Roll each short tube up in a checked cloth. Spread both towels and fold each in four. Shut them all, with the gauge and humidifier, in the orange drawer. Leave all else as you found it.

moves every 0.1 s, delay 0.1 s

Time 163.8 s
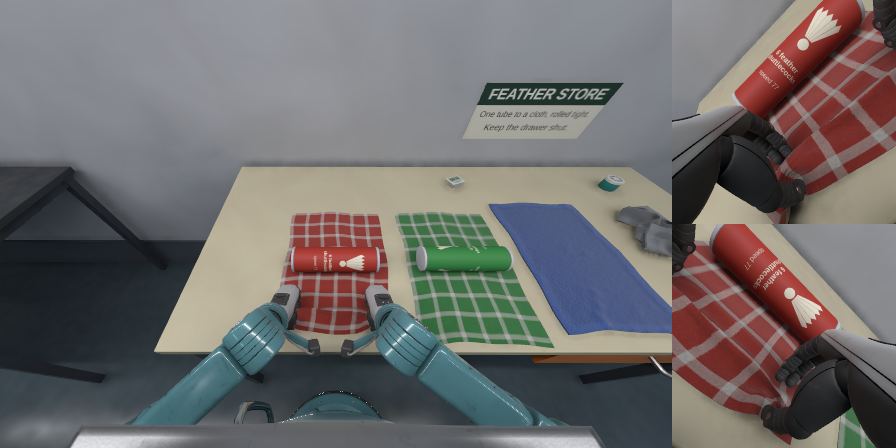C549 R524639300500600500500500600031t516527622i521571624m504575624e584610237 L476638300501600500500500400028t516471623i521430624m504427624e419610232 E500549

R500503500t500499501i500498500 L499503500t500502501i500502501
Lm500502501
R500504499m500499501 Lt500503501
Rt499496502i500501501 L500504499m500501501
Rt499495502 Lt500503501i500499500
R500504499t499493502i500503501m500502501 Lt500505501i500496500m500497500
Rt499490501i500506500m500504500 Lt499508501i500493500m500494500
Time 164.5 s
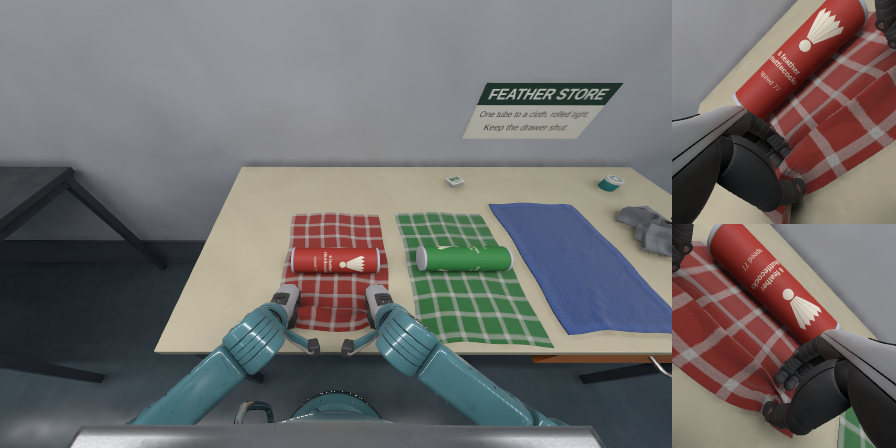C549 R524639300500600501500499600025t516529623i521568625m504571625e584610237 L476638300501600501500501400025t516472623i521433625m504431625e419610232 E500549

R500504500t500490501 Lt499509501i500493501
Rt500490501i500506501m500504501 L499503500t500510501i500494501m500495501
R500503499t500490501i500504501 Lt500510501i500495501m500496501
Rt500491501m499502501
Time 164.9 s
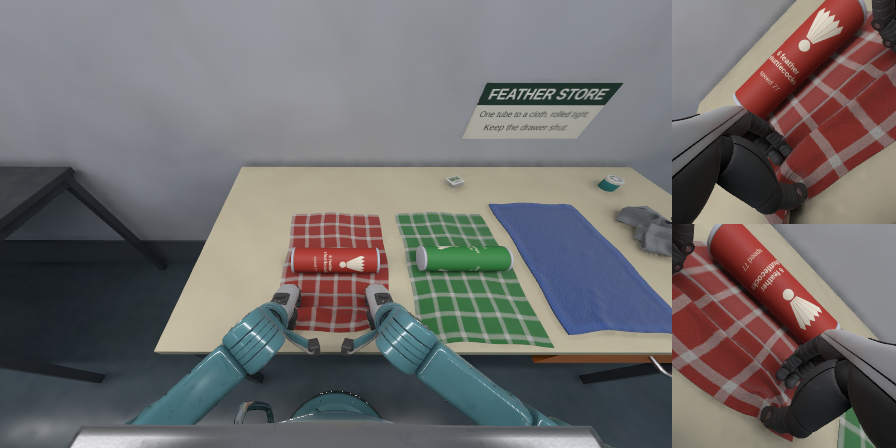C549 R524638300499600501500499600036t515524624i521574625m504574625e584610237 L476638300501600500500500400036t515478624i521427625m504426625e419610232 E500549

Rt500493500m499502500 Lt500506500
Rt500497500i500499500m499500500 Lt500502500i500499500m500500501
R501504500t500504500i500497500m500499500 Lt500495500i500503500m500501500
Rt501513498i500492498m501496499 Lt501486498i500508498m500503499
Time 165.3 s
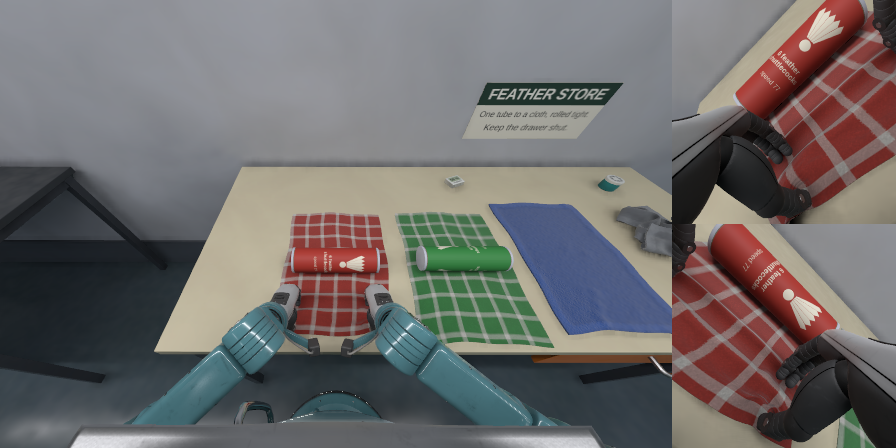C549 R524638300499600501500499600044t515516624i521576626m504576625e584610237 L476638300501600500500500400044t515484624i521425626m504425625e419610232 E500549

Rt502522496i500487497m501493498 L500503500t502478496i500513497m500506498
R500503501t503529492i500483495m500491497 L500503501t503472492i499517496m500509498
Rt502520494i500488497m500492498 L500503501t502482495
Rt500507498i500495499m500495500 Lt500495499i500505499m500504500
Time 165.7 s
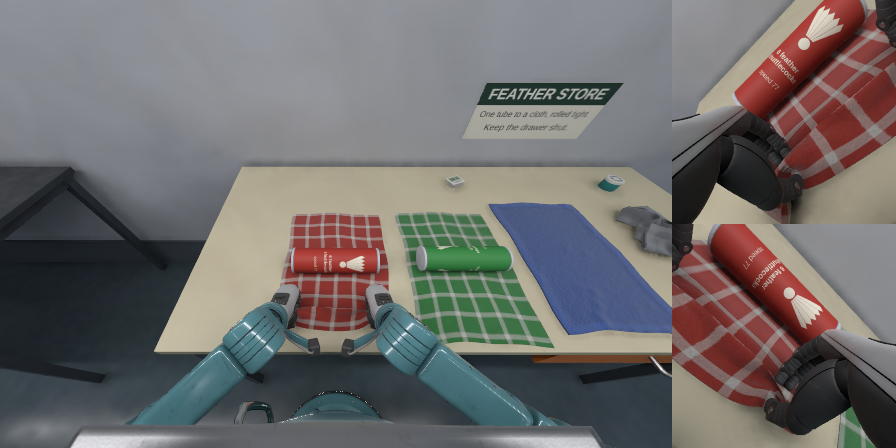C549 R524639300500600500500500600013t517537621i521562623m504569623e584610237 L476639300501600500500500400013t517463621i521438623m504431623e419610232 E500549

R500502500t499495503i500501502m500498502 Lt499505503i500499501m500502501
Rt499493504i500502502 L500503500t499507504i500498502m500500502
R500503499t499493504 Lt499507503i500497502
R500504499t499495502 Lt499505502m500500502
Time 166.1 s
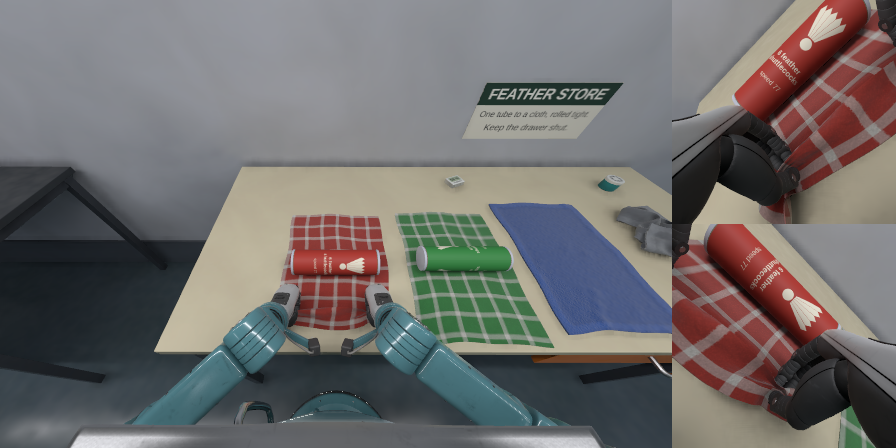C549 R524639300500600501500499600006t517540621i521559623m504564623e584610237 L476639300501600500500500400006t516461621i520442623m504436623e419610232 E500549

Rt499495502i500502501m500500501 Lt499504501
Rt499494502i500502501 Lt499504501m500499501
R500504500t499491502i500505501m500503501 Lt499507501i501494501m500496501
Rt499487502i500508501m500506501 Lt499511502i501491502m500494502
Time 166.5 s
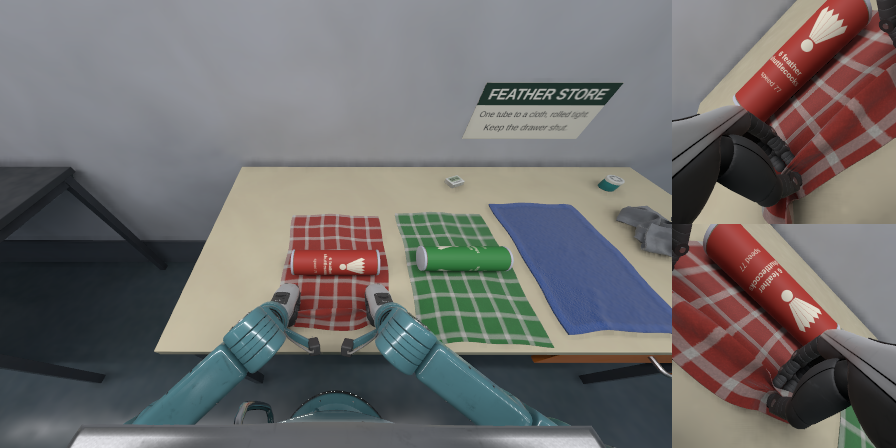C549 R524639300500600501500499600009t516538622i521560624m504563624e584610237 L476639301501600500500500400010t516464623i521441624m504437624e419610232 E500549

R501504499t499486502i500509501m500507501 Lt500511502i500490502m500493502
R501504499t499487502i500508501m500506501 Lt500511502i500491502
Rt500488502i500506501m500504501 L499504500t500509501i500492501m500494501
R500504500t500489502m500503501 L499504500t500508501i500493501m500495501
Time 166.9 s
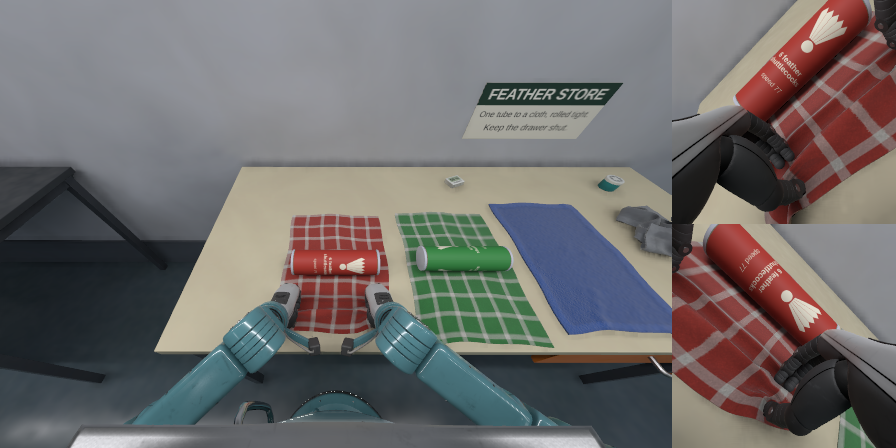C549 R524638300499600501500499600026t515529623i521569625m504570625e584610237 L476638301501600500500500400026t515473624i521433625m504432625e419610233 E500549

R500504499t500489502 Lt501507501i500494501
R501504499t500500501i500499500m500499500 Lt501500500i500498500m500498500
R501504499t501509499i500494499m500497499 L500504500t501491499i500504500m500502500
R501504500t501517496i500489498m500494498 L500503500t501483497i500510498m500505499
